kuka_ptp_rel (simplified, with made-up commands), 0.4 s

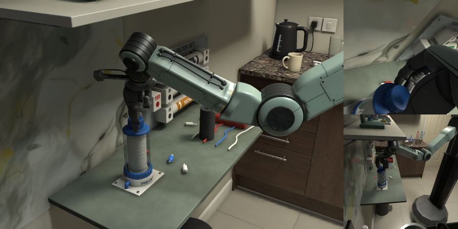R joints 1 46 70 -36 -102 62, 772 -129 206, 0 0 -100, 26 -97 -1, 51, tips 19 21 149, 31 91 150, 8 91 150, -13 50 74. Torso joints 759. Camera 511 745 646, 16 -89 -42, -98 -17 0

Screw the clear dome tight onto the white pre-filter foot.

PTP_REL {A1 4.94, A2 -6.96, A3 13.67, A4 16.48, A5 9.83, A6 -33.80}
GRIP(50.3)
SET_thumb({thumb_x 0.1, thumb_y 1.8, thumb_z 0.0})
SET_ring({ring_x 0.0, ring_y -0.8, ring_z 3.7})
